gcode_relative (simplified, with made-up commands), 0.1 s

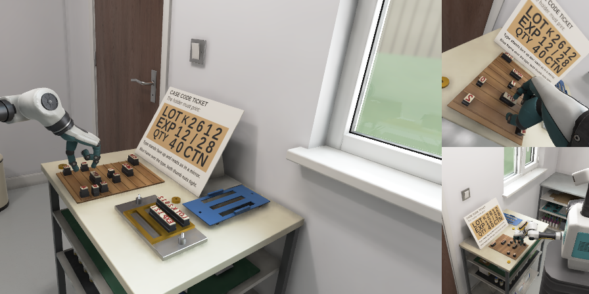R 369 -379 68, 0 0 -100, 94 -34 0, 21, tips 15 22 125, 15 72 125, 6 43 74, -10 40 66, -22 40 59. Base. Camera -184 -1095 458, 85 42 -33, 48 -87 11

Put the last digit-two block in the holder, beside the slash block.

G91 G1 X1.1 Y20.0 Z-0.2 A0.0 B0.0 C0.0 S20.4
